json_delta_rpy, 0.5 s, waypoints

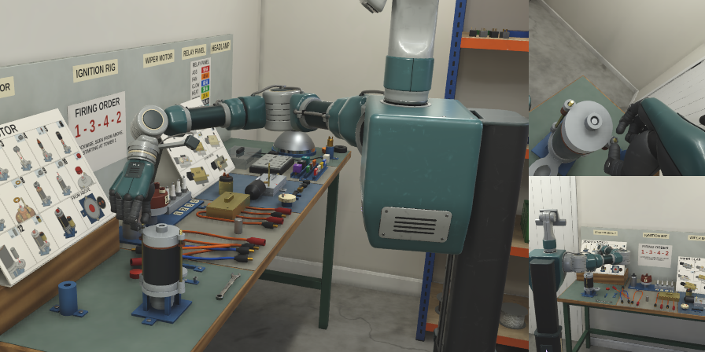R 547 -152 178, 0 -1 -100, 5 100 -1, 7, tips 18 31 107, 18 63 108, 6 43 74, -10 40 66, -22 39 60. Base. Camera 158 1017 656, 11 -95 -28, -99 -13 4

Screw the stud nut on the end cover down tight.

{"arm": {"position": {"x": -3.3, "y": 3.1, "z": -1.0}, "rotation": {"roll": 0.3, "pitch": 0.4, "yaw": 46.0}, "thumb": {"thumb_x": 0.1, "thumb_y": -0.4, "thumb_z": -0.2}, "index": {"index_x": -0.2, "index_y": -0.1, "index_z": 0.4}, "middle": {"middle_x": 0.0, "middle_y": 0.1, "middle_z": 0.2}, "ring": {"ring_x": -0.3, "ring_y": 0.1, "ring_z": -0.2}, "little": {"little_x": 0.6, "little_y": 0.1, "little_z": -0.6}}}
